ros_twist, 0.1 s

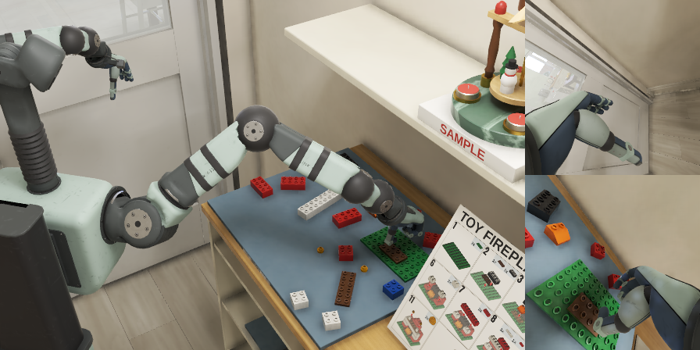R 294 -716 54, 0 -1 -100, 73 -68 0, 24, tips 13 14 91, 13 65 91, 5 36 63, -8 34 55. L 516 59 234, 0 0 -100, -100 0 0, 81, tips 13 10 103, 18 -89 104, 3 -89 105, -11 -90 102. Base. Camera -806 -761 1063, 75 25 -61, 28 -96 -5

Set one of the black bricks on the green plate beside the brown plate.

right_twist: {linear: {x: 0.004, y: -0.002, z: -0.001}, angular: {x: 0.00, y: 0.00, z: 0.00}}
right_gripper: {position: 0.040}
right_thumb: {thumb_x: 0.005, thumb_y: -0.076, thumb_z: 0.053}
right_index: {index_x: 0.014, index_y: 0.084, index_z: 0.046}
right_middle: {middle_x: -0.005, middle_y: 0.104, middle_z: 0.164}
right_ring: {ring_x: 0.000, ring_y: 0.000, ring_z: 0.000}
left_twist: {linear: {x: 0.000, y: 0.000, z: 0.000}, angular: {x: 0.00, y: 0.00, z: 0.00}}
left_gripper: {position: 0.081}
left_thumb: {thumb_x: 0.000, thumb_y: 0.000, thumb_z: 0.000}
left_index: {index_x: 0.000, index_y: 0.000, index_z: 0.000}
left_middle: {middle_x: 0.000, middle_y: 0.000, middle_z: 0.000}
left_ring: {ring_x: 0.000, ring_y: 0.000, ring_z: 0.000}
cmd_vel: {linear: {x: 0.000, y: 0.000}, angular: {z: 0.00}}
